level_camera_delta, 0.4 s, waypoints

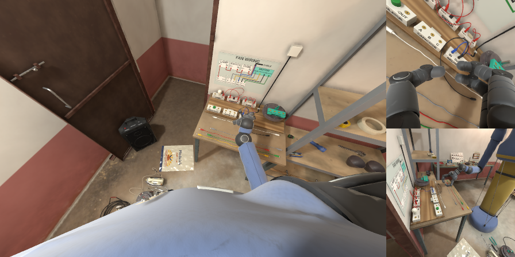R 387 804 603, 28 68 68, 88 -47 10, 21, tips 0 -22 158, 15 21 160, -15 21 160. Base. Camera 1735, 0 84 54, 100 0 0

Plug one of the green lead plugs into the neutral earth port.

R452497484463472479501t500499500i500500500m500501500 B500500500
